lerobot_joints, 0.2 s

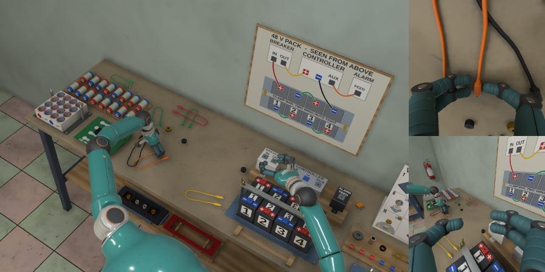R joints 88 78 -43 107 -76 31 -95, 598 -101 326, 56 79 -24, 82 -58 -1, 42, tips 0 -30 129, 12 29 131, -12 29 130. L joints 100 77 -96 61 -59 64 66, 608 449 -3, 15 -19 -97, 39 91 -12, 18, tips 0 18 129, 12 -17 131, -12 -17 131. Torso joints 422. Base. Camera -490 -414 1603, 60 33 -73, 54 -84 5
{"right_j1.pos": 88.0, "right_j2.pos": 77.9, "right_j3.pos": -42.7, "right_j4.pos": 107.3, "right_j5.pos": -76.0, "right_j6.pos": 31.1, "right_j7.pos": -95.1, "right_grip.pos": 33, "right_thumb_x.pos": 0.0, "right_thumb_y.pos": -30.4, "right_thumb_z.pos": 129.4, "right_index_x.pos": 11.5, "right_index_y.pos": 28.9, "right_index_z.pos": 130.7, "right_middle_x.pos": -11.5, "right_middle_y.pos": 28.7, "right_middle_z.pos": 130.5, "left_j1.pos": 99.8, "left_j2.pos": 76.7, "left_j3.pos": -95.8, "left_j4.pos": 60.8, "left_j5.pos": -59.0, "left_j6.pos": 64.1, "left_j7.pos": 66.0, "left_grip.pos": 14, "left_thumb_x.pos": 0.0, "left_thumb_y.pos": 18.2, "left_thumb_z.pos": 129.2, "left_index_x.pos": 11.5, "left_index_y.pos": -16.8, "left_index_z.pos": 130.9, "left_middle_x.pos": -11.5, "left_middle_y.pos": -16.7, "left_middle_z.pos": 130.7, "t1.pos": 422.4, "forward.pos": 0.0, "left.pos": 0.0, "turn_left.pos": 0.0}

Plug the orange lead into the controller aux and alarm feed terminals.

{"right_j1.pos": 88.0, "right_j2.pos": 77.9, "right_j3.pos": -42.8, "right_j4.pos": 107.3, "right_j5.pos": -76.0, "right_j6.pos": 31.1, "right_j7.pos": -95.1, "right_grip.pos": 33, "right_thumb_x.pos": 0.0, "right_thumb_y.pos": -30.1, "right_thumb_z.pos": 130.2, "right_index_x.pos": 11.5, "right_index_y.pos": 29.0, "right_index_z.pos": 130.6, "right_middle_x.pos": -11.5, "right_middle_y.pos": 29.5, "right_middle_z.pos": 131.1, "left_j1.pos": 99.8, "left_j2.pos": 76.7, "left_j3.pos": -95.8, "left_j4.pos": 60.8, "left_j5.pos": -59.0, "left_j6.pos": 64.1, "left_j7.pos": 65.9, "left_grip.pos": 8, "left_thumb_x.pos": 0.0, "left_thumb_y.pos": 13.7, "left_thumb_z.pos": 129.7, "left_index_x.pos": 11.5, "left_index_y.pos": -11.8, "left_index_z.pos": 130.9, "left_middle_x.pos": -11.5, "left_middle_y.pos": -12.2, "left_middle_z.pos": 130.7, "t1.pos": 422.4, "forward.pos": 0.1, "left.pos": -0.2, "turn_left.pos": 0.0}
